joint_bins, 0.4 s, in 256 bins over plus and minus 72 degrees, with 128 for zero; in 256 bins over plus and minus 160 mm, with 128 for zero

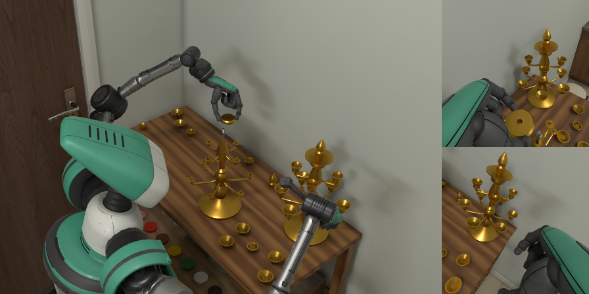R joints 117 67 -64 94 106 -88 15, 517 -270 309, -9 24 -97, 92 40 1, 38, tips 15 11 125, 15 83 125, 6 44 74, -10 40 66, -21 39 60. L joints 134 65 -82 93 118 -78 31, 515 210 353, -13 -48 -87, -96 28 -1, 27, tips 16 -18 124, 15 -74 125, 6 -45 62, -10 -43 56, -22 -42 51. Torso joints 159. Base. Camera -166 -1066 1336, 36 71 -61, 90 -44 4

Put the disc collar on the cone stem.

128 128 128 128 128 128 128 99 128 128 128 128 128 128 128 128 128 128 128 128 128 128 128 128 129 128 130 128 128 129 31 128 128 128 128 128 128 128 128 128 128 128 128 128 128 128 128 128 128 128
